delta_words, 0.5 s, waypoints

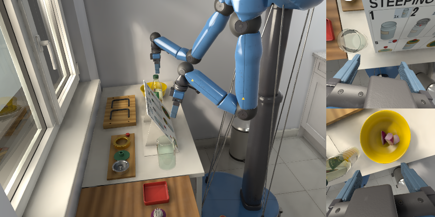R -79 684 1739, 0 100 0, 4 0 100, 94. L 18 665 1124, -26 97 4, 16 0 99, 94. Base. Camera 925, -3 50 86, 100 6 0

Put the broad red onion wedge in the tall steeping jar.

R right 1 up 1 near 1 tipaway 0 L right 1 near 1 tipaway 0 B550467573
